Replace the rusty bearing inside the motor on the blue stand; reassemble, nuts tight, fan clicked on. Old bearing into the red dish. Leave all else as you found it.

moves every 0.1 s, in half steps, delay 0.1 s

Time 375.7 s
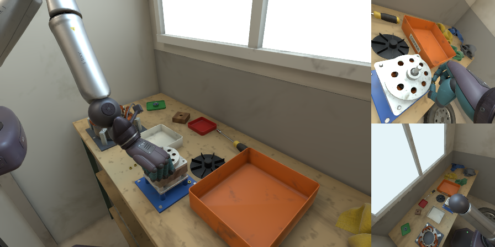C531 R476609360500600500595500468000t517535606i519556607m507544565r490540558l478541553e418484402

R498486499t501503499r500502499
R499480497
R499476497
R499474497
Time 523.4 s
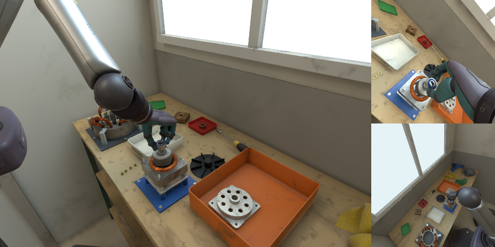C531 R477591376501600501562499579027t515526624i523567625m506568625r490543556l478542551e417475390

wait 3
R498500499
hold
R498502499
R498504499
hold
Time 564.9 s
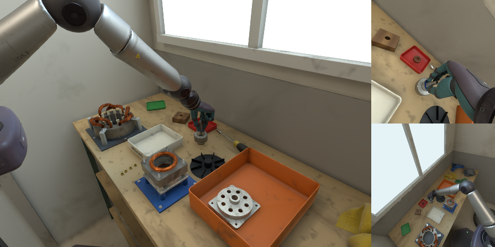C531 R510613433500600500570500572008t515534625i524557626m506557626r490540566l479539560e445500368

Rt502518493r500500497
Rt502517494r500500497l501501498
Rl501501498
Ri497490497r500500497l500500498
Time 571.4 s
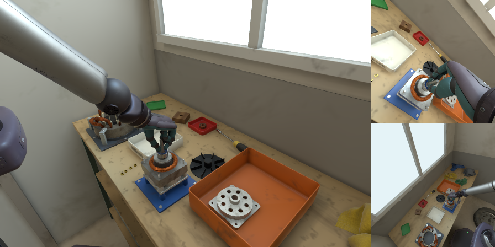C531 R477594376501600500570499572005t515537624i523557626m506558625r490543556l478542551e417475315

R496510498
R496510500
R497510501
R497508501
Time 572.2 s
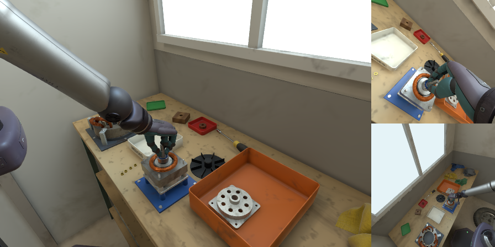C531 R477599376501600500570499572005t515537624i523557626m506558625r490543556l478542551e420478315

R496510500
R497494501
hold
R496492498
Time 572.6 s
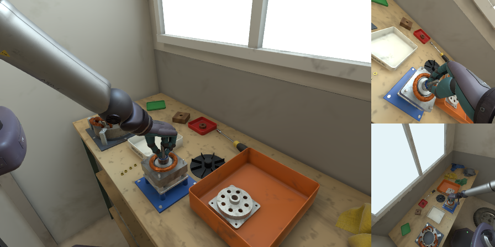C531 R477599376501600500570499572005t514537624i523557625m506558625r490543556l478542551e421479315

hold
hold
hold
R496492500
R496490500501500498500
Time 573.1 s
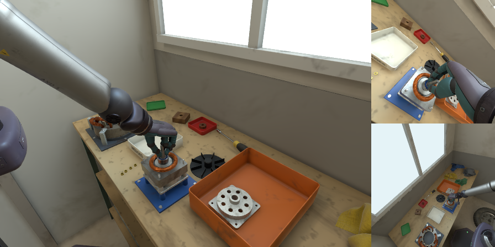C531 R477599376501600500570499572005t514537624i523557626m506558625r490543556l478542551e421479315

hold
hold
hold
hold
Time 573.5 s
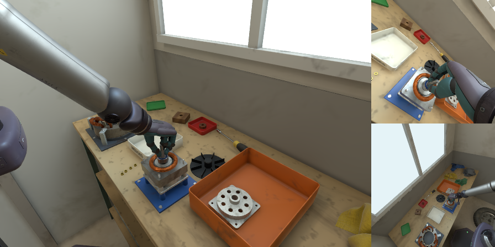C531 R477599376501600501570499572005t514537624i523557626m506558625r490543556l478542551e420478314

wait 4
R497496501
hold
hold
R496496498
hold
hold
R498494499
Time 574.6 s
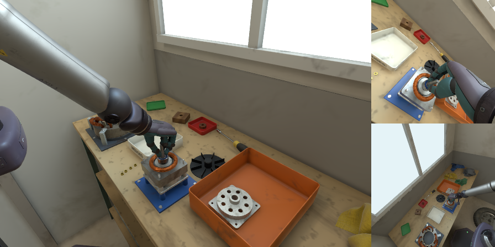C531 R477599376502600501570498572005t514537624i523557626m506558625r490543556l478542551e421479314

hold
R500496500
hold
R499496502t503523491i498487495m499488494
hold
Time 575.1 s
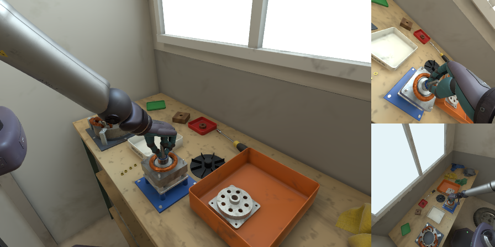C531 R477599376501600501569498572005t514537624i523557626m506558625r490543556l478542551e421479314

R497496503
R495496502
R494496499
hold
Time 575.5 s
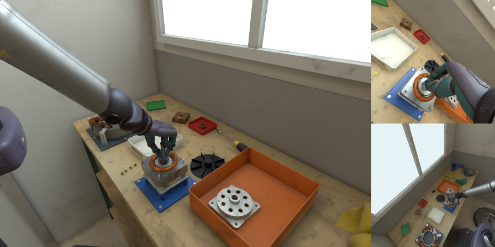C531 R477599376501600501570498572004t514538624i524557626m505558625r490543556l478542551e421479315

R495496496
hold
R500496496
R501494498
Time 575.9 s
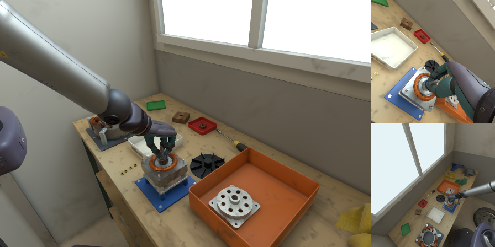C531 R477599376502600501570498572004t514538624i524556626m505558625r490543556l478542551e421479314

R502494501
R501494503
R500496504
R498496504
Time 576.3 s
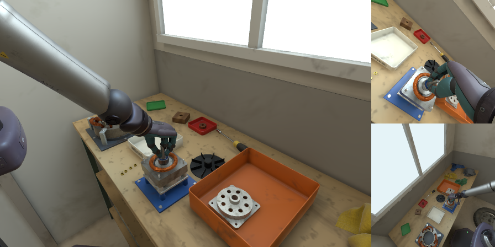C531 R477599376501600501569498572004t514538624i524556626m505558625r490543556l478542551e421479314

R494496504
hold
R491496500
R493496497
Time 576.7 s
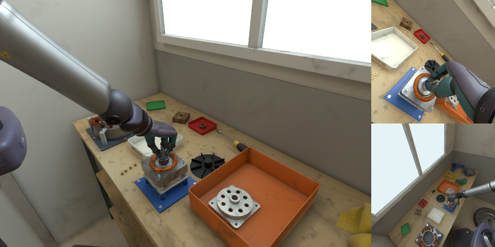C531 R477600376501600501570499572004t515538624i524556626m505557625r490543556l478542551e421479315

R494496495
R497498497
R500500500
R500504500
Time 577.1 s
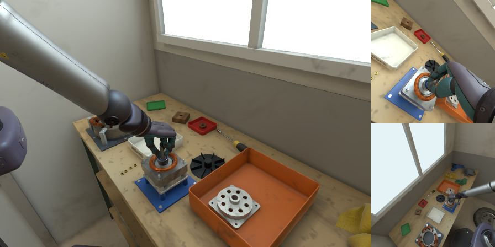C531 R477600376502600501570498572004t515538624i524556626m505558625r490543556l478542551e421479314

R500506500
R498510499
R497494501
hold
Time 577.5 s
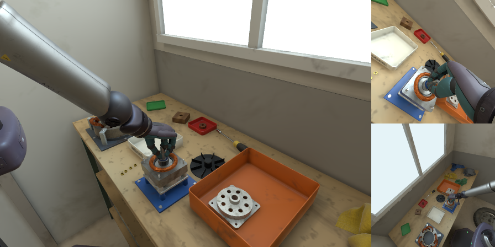C531 R477601376502600501570498572004t515538624i524556625m505557625r490543556l478542551e422480314

hold
hold
hold
hold
R498500499t502518493i498490496m500490495
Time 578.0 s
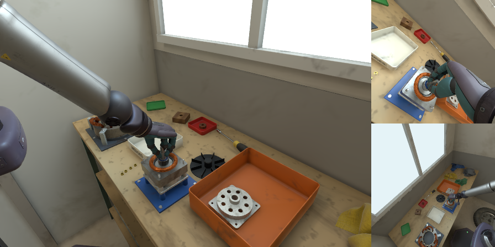C531 R477600376501600501570498572004t515538624i524556625m505557625r490543556l478542551e422480314

Rt501507498i499496499m500496499
Rt500499500i500501500m500501500
R498498499t500497500i500503500m500503500
Rt500495500i500505500m500505500
Rt500484499i501516499m500516499r500500503l500500502
Rt500481500i499522499m501520500r500500504l501498505
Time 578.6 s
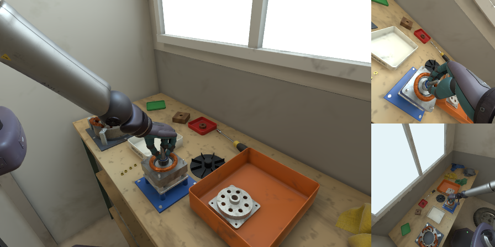C531 R477600376502600501570498572013t514533624i525560626m505562625r490543556l478542551e422480314

Ri499516500m501513500r500499504l501497505
Rt501493500i499506500r500498506l501498505
Rr500499504l500500503
Rr500500502l500500502
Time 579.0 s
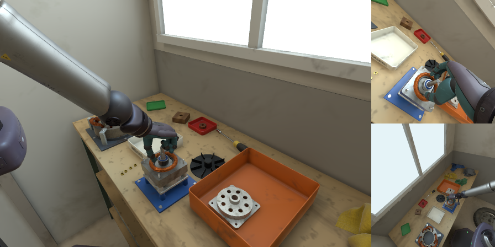C531 R477600376502600501570498572047t515517624i524578625m506578625r490541562l479539557e422480314

Rr500500502l500500502
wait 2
R497496501r500499501
R497472501
R501444498500504500500r500499501
R532426484500528500500
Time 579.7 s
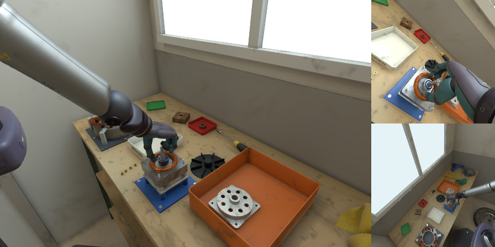C531 R477600376501600501569498572046t515516624i524577625m506578625r490541566l478539559e421479314

R569424465499558502500
R597444456499580502500
R609464453500588500500
R609480453500590500500
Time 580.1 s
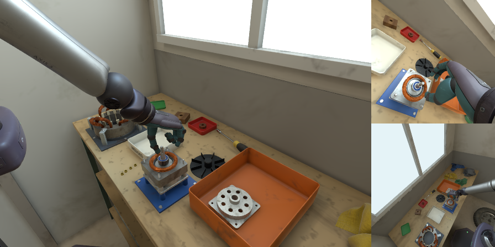C531 R484590372500600500583500555046t515516624i524577625m506578625r490540566l478539559e416470325

R607488452499588497500
R606492451499588497500
R606492451497586497500
R611494449498590499500e536568716
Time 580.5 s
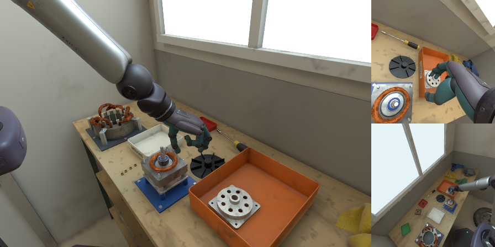C531 R500589365499600501599501513046t515516624i524577625m506578625r490540566l478539559e420467351

R622498445496598498500e546608717
R627506443496602498500e555646698
R612530452495592498500
R589554464495572496500
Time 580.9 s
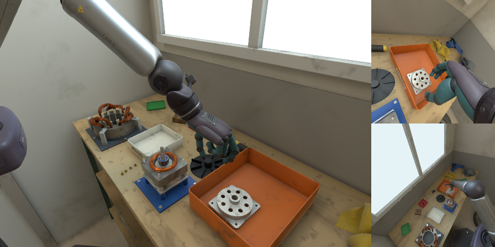C531 R515589358498600502596502471046t515516624i524577625m506578625r490540566l478539559e427479381

R556574479496546498500
R528582486
R510584493498510499500
R502582496
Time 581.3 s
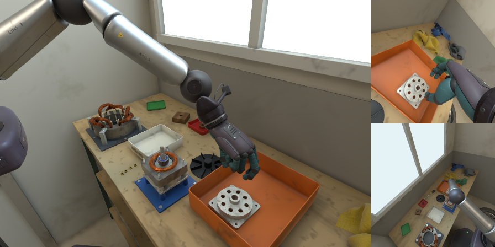C531 R529598353499600500578501437046t515516624i524577625m506578625r490540566l478539559e435500394

R498578499
R498568499
R496546498
hold
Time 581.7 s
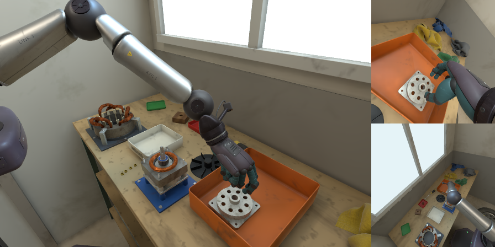C531 R530610353499600500577500436046t515516624i524577625m506578625r490540566l478539559e439508395

R498508499
hold
hold
hold
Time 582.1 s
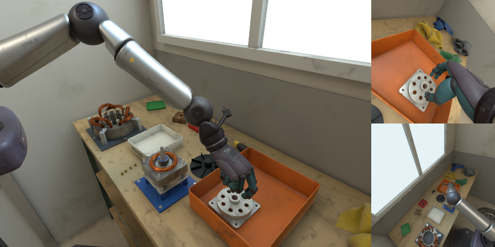C531 R530613352500600500577500436046t515516624i524577625m506578625r490540566l478539559e439511395

R499516497t500501500m500499500
R499534497t500507499i499497500m500496499r500500499l501500499
R499548497501502498500t500504500i500498500m500498500l501500500
R498550499t500499500i500499500m501500500r500501500
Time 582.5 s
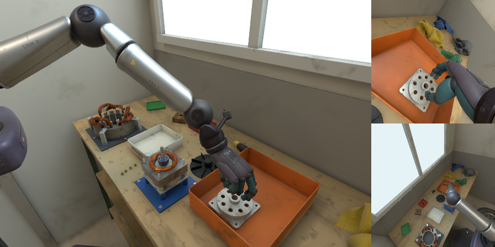C531 R530616352499600500577500436041t515520624i523576625m506575625r490540566l479539559e440512395

R498542499r500500501
R498534499i500501500m500501500
R498522499
hold
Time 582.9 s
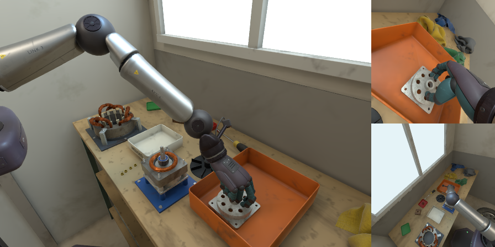C531 R530623352500600500576500436044t515517624i524576625m506576625r490540566l479539559e441517396

hold
hold
hold
Rt500505500i500495500m500495500
hold
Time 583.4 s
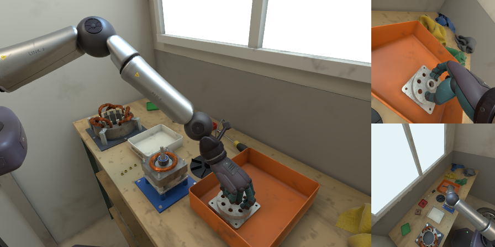C531 R530624352500600500576500436044t515517624i524576625m506576625r490540566l479539559e442518395

Rm500495500
Rt500504500i500496500m500495500
Ri500496500m500495500
Rt500503500i500496500m500495500
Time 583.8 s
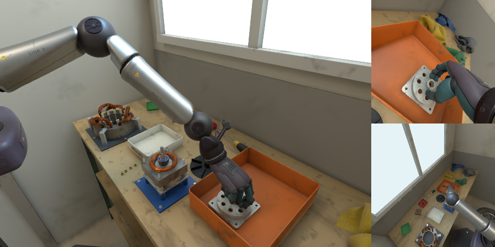C531 R530624352500600500576500436032t515523624i524570625m506569625r490540566l479539559e442518395

Rt500503500i500496500m500495500
Rt500503500i500496500m500495500
Rt500503500i500496500m500495500
Rt500499500i500495500m500501500
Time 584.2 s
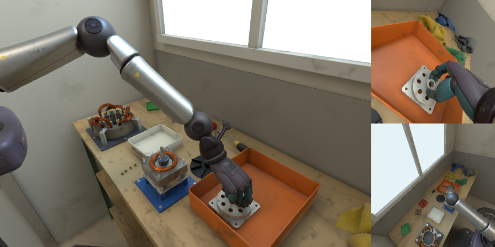C531 R530624352500600500576500436024t515525624i524565625m506564626r490540566l479539559e442518395

Rt500503500i500499500m500498499
Rt501513497i499496498m500494497r500500497l500500498
Rt501518496i499494498m500491497
Rt501516496m500493497r500500497l501500497
Ri499492498m500492497r500500497
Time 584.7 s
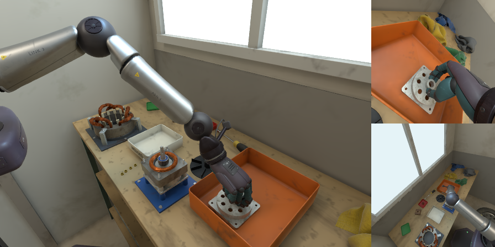C531 R530624352500600500576500436022t515527624i524564625m506563625r490540564l479540557e442518396

Rt501515496r500500497l501500498
Rr500500497l500500498
Rr500500497l500500498
hold
Rr500501497l500501498
hold
R498496499
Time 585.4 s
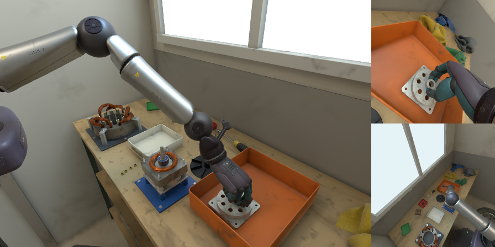C531 R530624352500600500576500436022t515527624i524564625m507563625r490540558l479540553e442518396

R498490499r500501498l500501498
R498478499
R498452499
R498424499t502518495i498492498m499491497r499502499
R498388499t502520494i498490497m499490496
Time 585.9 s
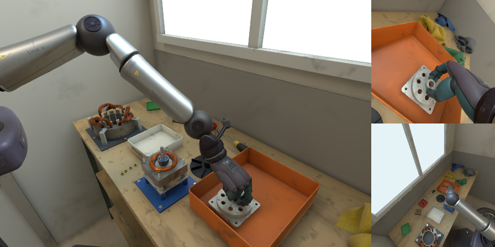C531 R530622352500600500576500436022t515527624i524564625m507563625r490541556l478541551e441517396

R498360499t502522493i498489497m499489496
R496340500
R489334504
R466342513i499489496
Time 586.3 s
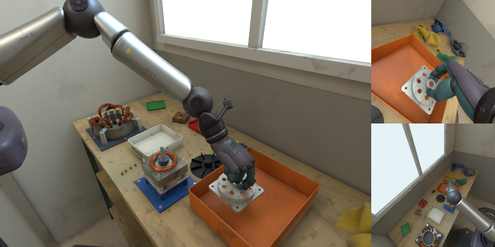C531 R530604352501600500576500436021t516527624i523564625m506562625r490543556l478541551e437504395

R437356526
R402392541
R376428556
R356464564
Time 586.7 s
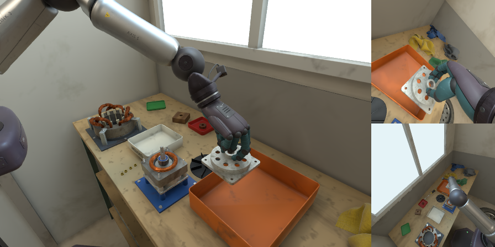C531 R523582355501600500576499436021t516527624i524564625m506562625r490543556l478541551e426489397

R349484567
R346494568
R346498568
R352500564
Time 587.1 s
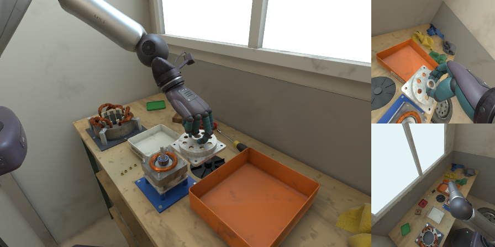C531 R502577365501600500577499436021t516527624i524564625m506562625r490543556l478541551e407479406

R366504558
R402518541
R441532524
R474532508
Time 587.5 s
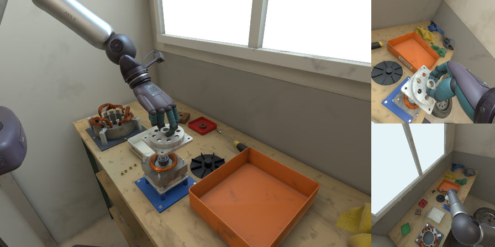C531 R481578375501600500577499436021t516527624i524564625m506562625r490543556l478541551e388476412

hold
hold
hold
hold
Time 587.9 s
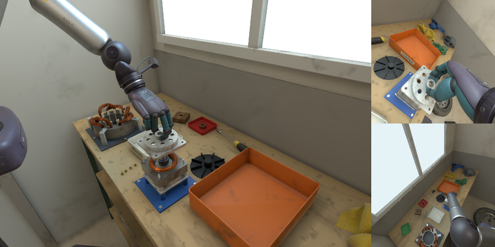C531 R478582376500600500577500436021t516527624i524564625m506562625r490543556l478541551e387477414

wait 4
R502500496
hold
hold
hold
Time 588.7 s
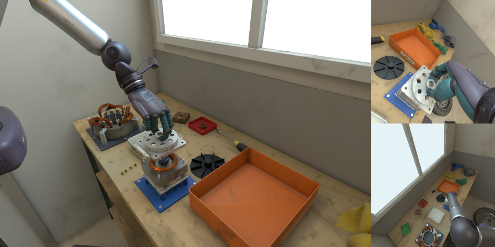C531 R478582376500600500576500436021t516527624i524564625m506562625r490543556l478541551e388477414

hold
R499500497
R499506497498498499500
R499514497497498501500
R498522499
R498528499
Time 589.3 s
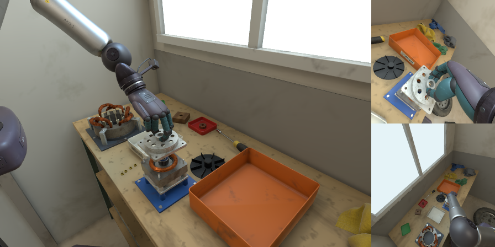C531 R478583376500600499577499436021t516527624i524564625m506562625r490543556l478541551e388478414

R498530499
R499532497
R497534497
R499534497
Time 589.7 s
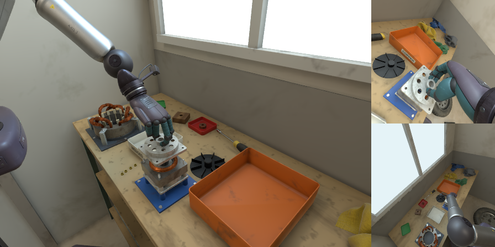C531 R478588376500600499577499436021t516527624i524564625m506562625r490543556l478541551e390481416

R499532497
R499524497
hold
hold
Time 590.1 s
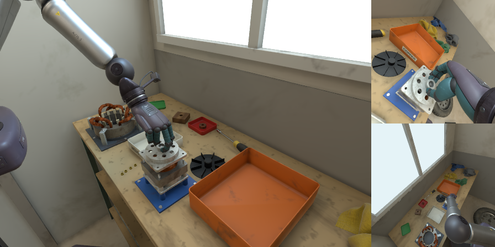C531 R478593376500600499577499436021t516527624i524564625m506562625r490543556l478541551e393483417

hold
hold
hold
R499502497500502500500
R499506497500504500500
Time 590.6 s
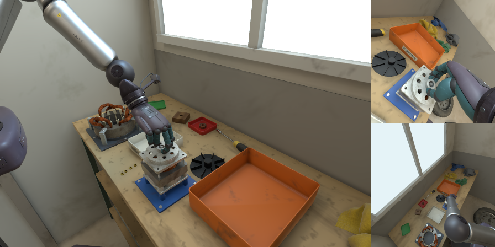C531 R478594376500600499577499436021t516527624i524564625m506562625r490543556l478541551e394484417

R499508497500506500500
R499510497500508500500
R499510497
R499510497
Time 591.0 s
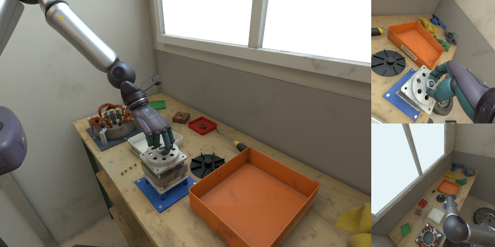C531 R478595376500600499575499434021t516527624i524564625m506562625r490543556l478541551e394485419

R499506497500498500500
R499504497500494500500
R499502497500490500500
R499502497500488500500
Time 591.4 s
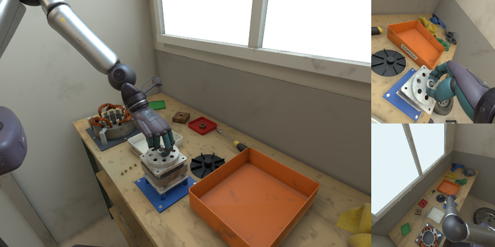C531 R478597376500600498575499434021t516527624i524564625m506562625r490543556l478541551e394487419

R499502497500486500500
R499502497500486500500
R499500497500486500500
R499500497500486500500t500522493
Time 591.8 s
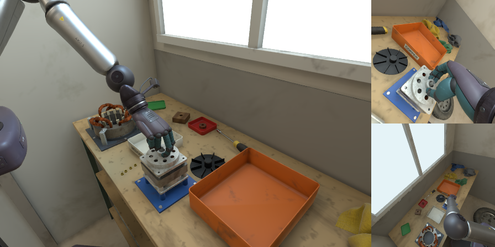C531 R478597376500600498580499440021t516527624i524564625m506562625r490543556l478541551e396485417

R499500497500486500500
R499502497
R499502497502498501500
R499502497502508501500
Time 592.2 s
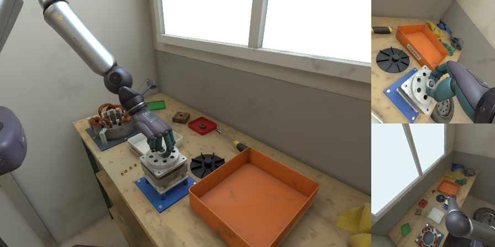C531 R478598376500600498583499445021t517527624i524564625m506561625r490543556l478541551e397483415

R500502500500516500500
R500502500501518498500
R500504500501514498500
R499506497
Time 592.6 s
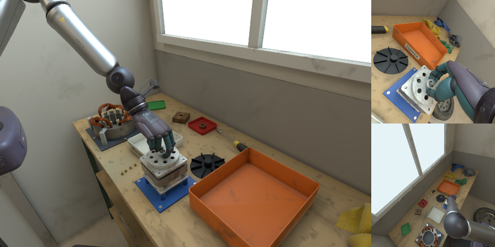C531 R478598376500600499579499439021t516527624i524564625m506562625r490543556l478541551e397485417

R499508497500504500500
R499508497
R499508497
R499508497
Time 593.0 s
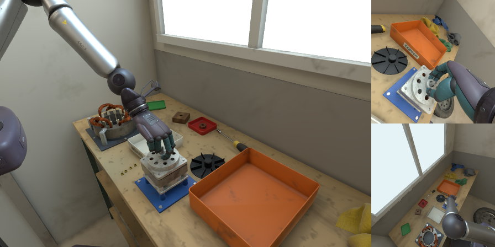C531 R478600376500600499578499437021t515527624i524564625m506562625r490543556l478541551e397487419

R499508497
R499508497
R499510497
R499512497
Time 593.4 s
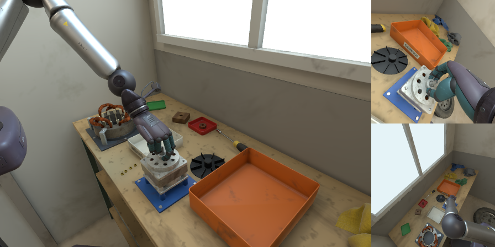C531 R478600376500600499578499437020t515527624i524564625m506562625r490543556l478541551e397488419

R501498498
R499498497
hold
hold
